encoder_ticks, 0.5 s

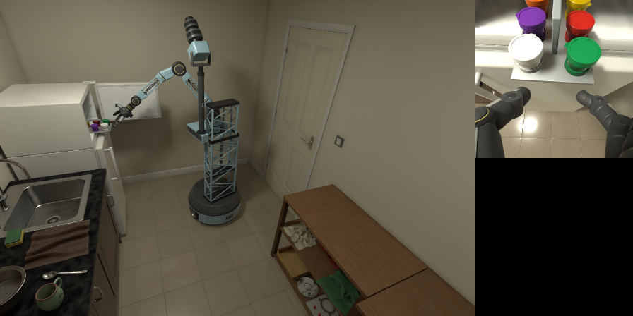R joints -58 32 12 99 2 5 79, 391 809 364, 20 68 -70, 96 -28 0, 69, tips 0 -47 176, 30 124 157, 0 45 178, -30 125 157. Torso joints 583. Base. Camera -1733 1167 1261, 65 -55 -53, -61 -79 7
1394,2415,2179,3170,2074,2101,2946,69,0,-47,176,30,124,157,0,45,178,-30,125,157,583,0,0,2048

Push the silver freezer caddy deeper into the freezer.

1382,2457,2172,3119,2076,2091,2942,71,0,-48,176,30,124,157,0,45,178,-30,125,157,583,0,0,2048
